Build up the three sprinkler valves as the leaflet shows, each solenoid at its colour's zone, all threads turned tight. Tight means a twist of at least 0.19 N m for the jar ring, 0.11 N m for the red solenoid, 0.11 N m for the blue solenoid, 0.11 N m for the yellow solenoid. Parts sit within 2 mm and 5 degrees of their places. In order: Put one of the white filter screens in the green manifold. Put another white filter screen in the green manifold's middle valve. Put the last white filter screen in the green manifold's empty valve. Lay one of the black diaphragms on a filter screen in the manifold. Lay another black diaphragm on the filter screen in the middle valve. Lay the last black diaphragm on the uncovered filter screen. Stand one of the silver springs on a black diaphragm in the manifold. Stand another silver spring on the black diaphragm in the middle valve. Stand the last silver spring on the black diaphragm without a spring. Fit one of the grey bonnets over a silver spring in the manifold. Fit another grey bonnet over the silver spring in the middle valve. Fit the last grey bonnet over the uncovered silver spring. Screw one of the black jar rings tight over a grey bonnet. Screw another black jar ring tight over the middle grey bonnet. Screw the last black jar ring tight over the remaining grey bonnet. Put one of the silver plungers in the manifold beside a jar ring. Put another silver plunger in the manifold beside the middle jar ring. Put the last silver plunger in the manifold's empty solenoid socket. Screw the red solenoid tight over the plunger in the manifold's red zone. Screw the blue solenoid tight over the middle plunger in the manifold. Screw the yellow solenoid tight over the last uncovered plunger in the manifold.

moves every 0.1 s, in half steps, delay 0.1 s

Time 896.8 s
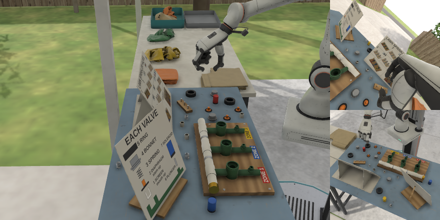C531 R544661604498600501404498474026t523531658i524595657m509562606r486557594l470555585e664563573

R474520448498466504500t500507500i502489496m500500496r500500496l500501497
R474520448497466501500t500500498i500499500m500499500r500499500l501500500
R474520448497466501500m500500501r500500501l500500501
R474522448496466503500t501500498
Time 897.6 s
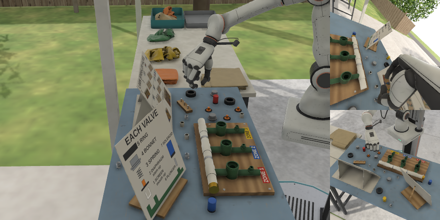C531 R531671581497600499430497429011t524543653i525588655m509562603r486558592l470556583e645567579

R475526450496466503500i499505502
R476526449497466501500
R475528450497468501500
R475532450497468501500
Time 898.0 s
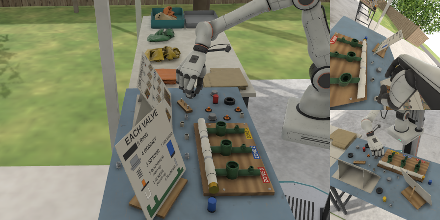C531 R525677570497600497450496413016t524540655i524593656m509562605r486557594l470555585e632571580

R477538454497470501500
R478544457497472501500
R481552460497474501500
R484560468497480501500
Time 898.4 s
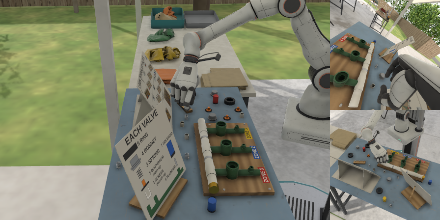C531 R520686560498600496471495404016t524540655i524593656m509562605r486557594l470555585e619578580

R490562475497486501500
R494560484499490502500
R497554492499494502500
R500548496499496502500
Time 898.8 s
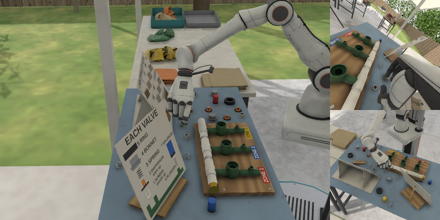C531 R517700555499600495482495402016t524540655i524593656m509562605r486557594l470555585e609586580

R501540498
R502534501
R502524501499500502500
R502516501
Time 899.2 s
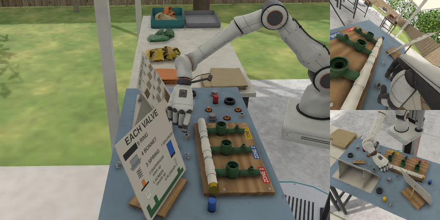C531 R517709554499600495483494402016t524540655i524593656m509562605r486557594l470555585e604590580

R502506501
hold
R504498502
hold
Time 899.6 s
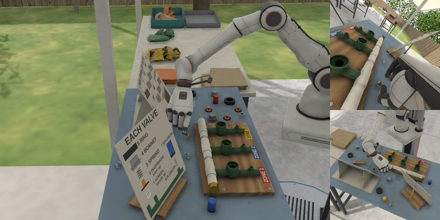C531 R517710554498600494483494402016t524540655i524593656m509562605r486557594l470555585e603591580

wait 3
R504496502
hold
hold
R504500502
R504508500
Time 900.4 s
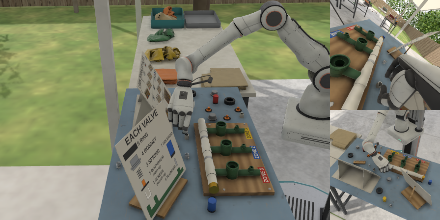C531 R517710554498600494483494402016t524540655i524593656m509562605r486557594l470555585e603591580

R504518500501500498500
R503524499
R502524501
R502518501
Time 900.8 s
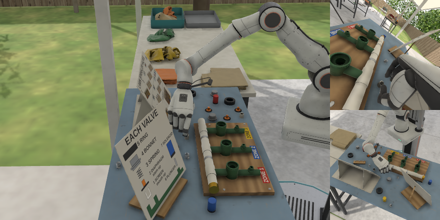C531 R517714554499600495483495402016t524540655i524593656m509562605r486557594l470555585e602592580

R502510501
R502504501
hold
hold
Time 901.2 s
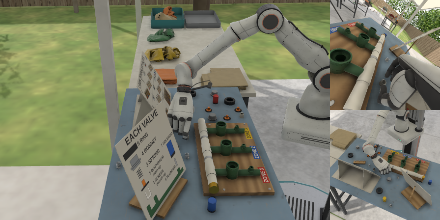C531 R517717554499600495483495402016t524540655i524593656m509562605r486557594l470555585e600594580

Rt500505500i500497500
Rt500508500i500495500
Rt500507500
Rt501503500i501495500
Ri500495500
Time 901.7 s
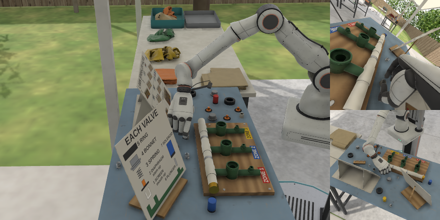C531 R517717554499600495483495402007t524547655i525589657m509561605r486557594l470555585e601594580

Ri501495500
Rt500502500i501495500
Rt500503500i501495500
Rt499504500i500495500
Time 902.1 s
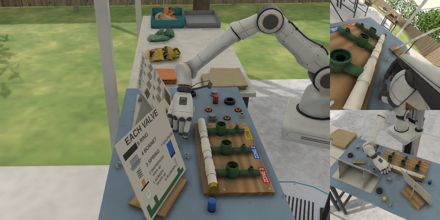C531 R517717554499600495483495402004t525548655i526584657m509561605r486557594l470555585e601594580

Rt500500499i500499499
Rt500502498i500497497m500500498r500500497l500500498
Rm500500495r500500496l501500496
Rt500504498i500496498r500500496
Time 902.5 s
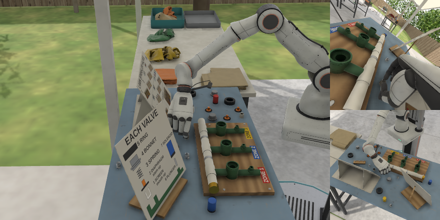C531 R517717554499600495483495402003t524548655i526583657m509562605r486557593l470556585e601594580

Rm500500495r500500496l501501496
Rm500500496r500500496l500501496
Rm500500496r500500496
Ri501496499m500501496r500501497l500501497
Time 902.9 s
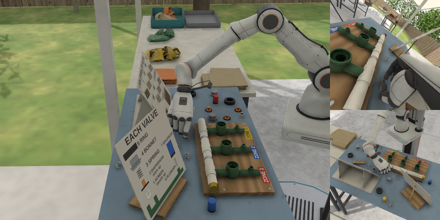C531 R517717554499600495483495402003t524548655i526582657m509562598r486557588l470556579e601594580

R502496501
R502482501r499502498
R504464502
R506440501
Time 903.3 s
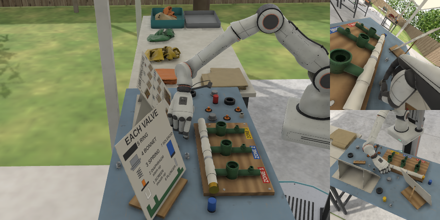C531 R517716554499600495483495402003t524548655i526582657m509563594r486558585l470557576e601593580

R513424501502502501500
R526420501503508499500
R540428504504512497500
R562444505508518497500
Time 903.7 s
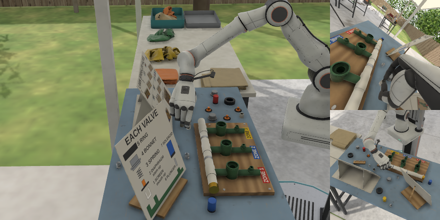C531 R520701554498600496481495402003t524548655i526582657m509563594r486559584l469558576e610585579

R582458505511524496500
R595468505511526496500
R597474506509526495500
R588482506510524494500
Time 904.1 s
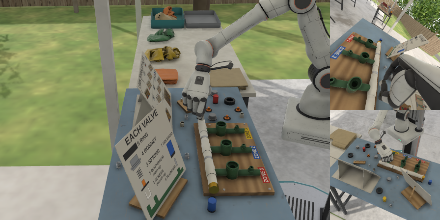C531 R536692555499600502464502407003t524548655i526582657m509563594r486559584l469558576e629572576

R573490505510520494500
R556504504507516494500
R541518502504512495500
R528536502
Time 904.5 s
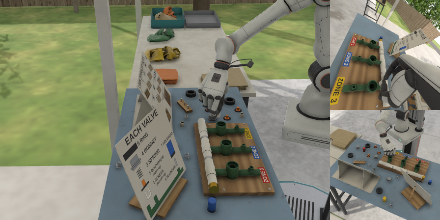C531 R552690557503600508449508414003t524548655i526582657m509563594r486559584l469558576e647566573

R514546502501502498500
R505542503
R504528502
R502512501
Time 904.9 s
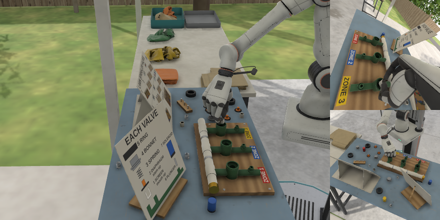C531 R556699557505599509447510416003t524548655i526582657m509563594r486559584l469558576e645566574

hold
hold
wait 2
R502502501t501504499i500496498
R502504501502502501500
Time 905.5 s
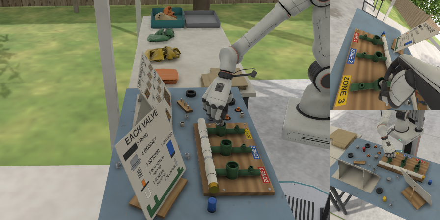C531 R556700557505600509447510416003t524548655i526582657m509563594r486559584l469558576e644566574

R500504500
R501502498500500500500
R501502498497500501500
R500502500494500504500
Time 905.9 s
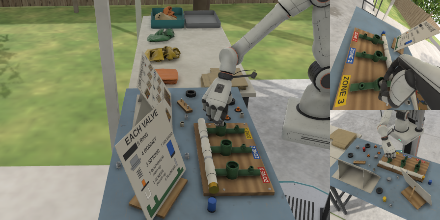C531 R555702557505599509446511416003t525548655i525582657m509563594r486559584l469558576e643567574

R505504504488500507500
R507504508484500510500
hold
R504502502496500503500
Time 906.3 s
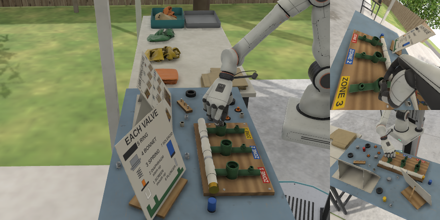C531 R555702557500600502446501416003t525548655i525582657m509563594r486559584l469558576e643567575

R502502501
hold
hold
R504496502
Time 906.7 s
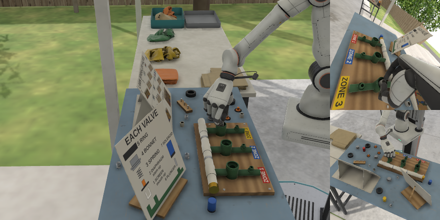C531 R555702557499600500446499416003t525548655i525582657m509563594r486559584l469558576e643567575

R504492502
R500492500504500495500
R498494499510500494500
R496494498512500493500
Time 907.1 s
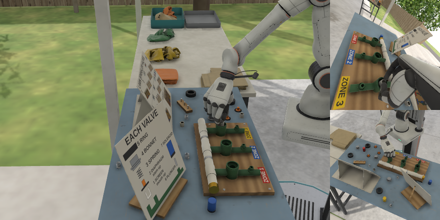C531 R556701557500600501446501416003t525548655i525582657m509563594r486559584l469558576e643567575

R498494499511500494500
R500496500508500497500
R502498501503500499500
hold
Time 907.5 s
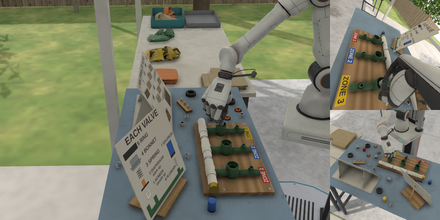C531 R555701557505599509446510416003t525548655i525582657m509563594r486559584l469558576e643567574

hold
R502500501
R502502501
R502504501
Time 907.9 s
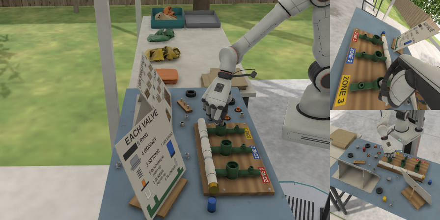C531 R555701557505599509446510416003t525548655i525582657m509563594r486559584l469558576e643567574

R500504500
R501502498497500501500
R501500498495500502500
R505504504489500506500
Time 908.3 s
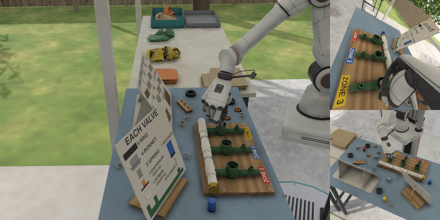C531 R555702557504600508446509416003t525548655i525582657m509563594r486559584l469558576e642567574

R507506508484500510500
R506504507489500508500
R503502504
hold
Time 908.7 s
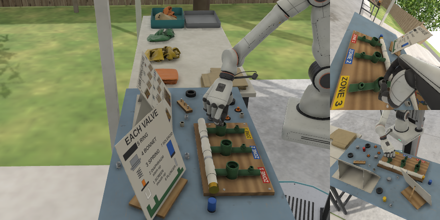C531 R555702557499600500446500416003t525548655i526582657m509563594r486559584l469558576e642567575

hold
R504496500
R503492499
R502492501504500497500
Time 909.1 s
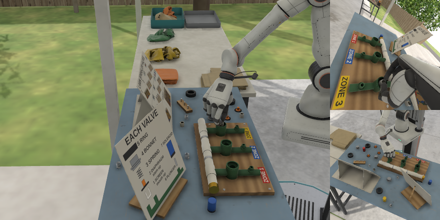C531 R555702557499600500446500416003t525548655i526582657m509563594r486559584l469558576e642567575

R502492501510500494500
R500494500512500493500
R500494500511500494500
R502496501506500496500
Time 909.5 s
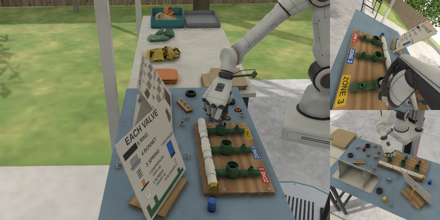C531 R555701557504600507446508416003t525548655i526582657m509563594r486559584l469558576e643567574

R502496501
hold
hold
R500500500504498500500
R500502500507498499500
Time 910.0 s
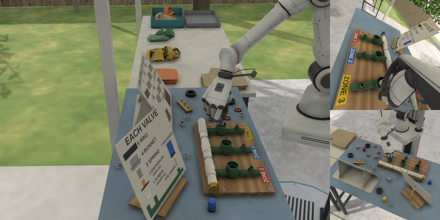C531 R556701557505600509446510416003t525548655i526582657m509563594r486559584l469558576e644567574

R499502497
R501502498
R501502498
R503502499496500503500
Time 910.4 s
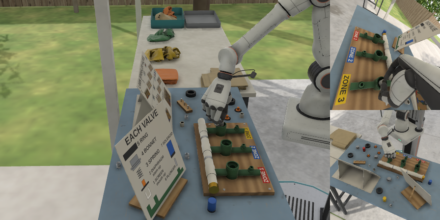C531 R555701557506599512447513416003t525548655i526582657m509563594r486559584l469558576e643567573

R503504504488500507500
R506504507482500509500
R506502507488502507500
hold
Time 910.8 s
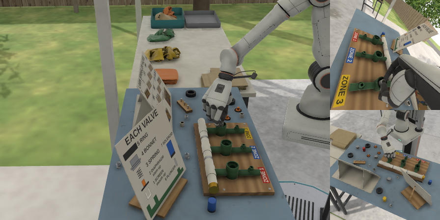C531 R555702557501600505447505415003t525548655i526582657m509563594r486559584l469558576e643567575

hold
R502500501
hold
hold
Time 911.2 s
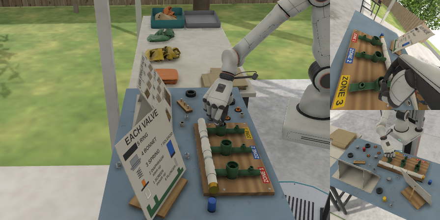C531 R555703557500600503446502416003t525548655i526582657m509563594r486559584l469558576e643567575

R504500502496500503500
R503502504493500506500
R503504504494500504500
R503504504
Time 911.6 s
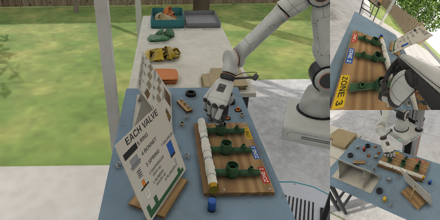C531 R555703557498600500446499416003t525548655i526582657m509563594r486559584l469558576e643567575

hold
hold
R502500501
hold
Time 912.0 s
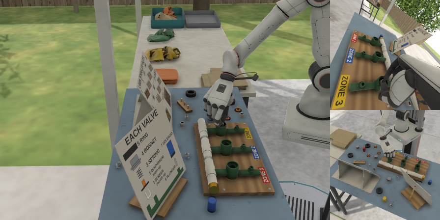C531 R555704557498600499446498416003t525548655i525582657m509563594r486559584l469558576e642567576

R502498501499500502500t500503498i500498499
Rt500501500i500499500
Rt500499500i500501500
Rt500498500i500501500
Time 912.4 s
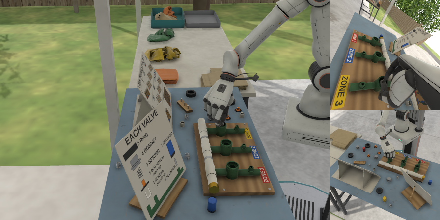C531 R555704557497600499446497416003t525548655i525582657m509563594r486559584l469558576e642567576

Rt500497500i500503500
Rt500494500i499507500m500500503r500500503l500499502
Rt500497499m500498505r500499506
Rm500500508r500499506l500499502
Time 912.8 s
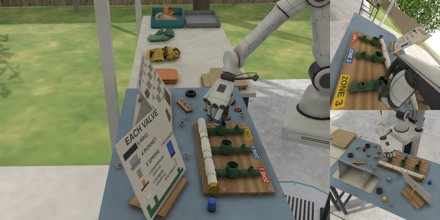C531 R555704557497600499446497416010t525544655i525587657m509562596r486558586l469557577e642567576

Rm500500507r500499506l501500502
Ri500500499m500500503r500500503l501500502
Rm500500503r500500503l501500502
Rl500500502
Rl500500502
